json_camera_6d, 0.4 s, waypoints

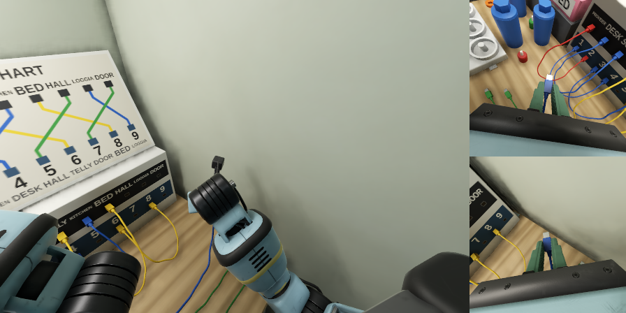R -64 126 561, -13 24 96, 98 -9 15, 15. L -291 298 298, -66 67 34, -13 -55 83, 15. Base. Head -22 34. Camera 602, 0 -83 -56
{"right": {"position": [-0.064, 0.126, 0.561], "rotation": [-0.122, -0.966, 0.226, 0.985, -0.089, 0.151], "gripper": 0.015}, "left": {"position": [-0.291, 0.298, 0.298], "rotation": [-0.737, -0.504, -0.450, -0.132, -0.546, 0.827], "gripper": 0.015}, "base": [0.000, 0.000, 0.000], "head": [-0.380, 0.592]}

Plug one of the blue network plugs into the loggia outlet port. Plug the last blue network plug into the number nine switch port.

{"right": {"position": [-0.143, 0.092, 0.602], "rotation": [-0.441, -0.891, 0.107, 0.795, -0.332, 0.507], "gripper": 0.000}, "left": {"position": [-0.289, 0.220, 0.406], "rotation": [-0.711, -0.680, -0.178, 0.299, -0.522, 0.798], "gripper": 0.000}, "base": [0.000, 0.000, 0.000], "head": [-0.380, 0.592]}
